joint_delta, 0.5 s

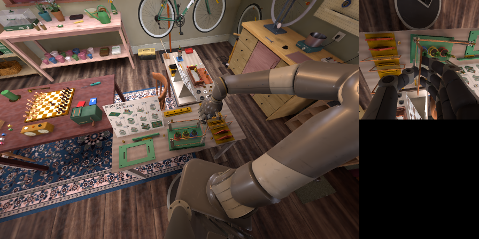R joints 45 33 69 126 -48 54 -84, 452 129 287, -4 11 -99, -42 90 12, 0, tips 0 -12 175, 30 9 178, 0 9 177, -30 8 178. Torso joints 892. Base. Head 16 58. Camera 6 176 946, 50 15 -85, 28 -96 0

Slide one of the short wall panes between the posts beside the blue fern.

R477513473505485478521500t500521489i500490496m500489495r500487495 B500500500 E499500
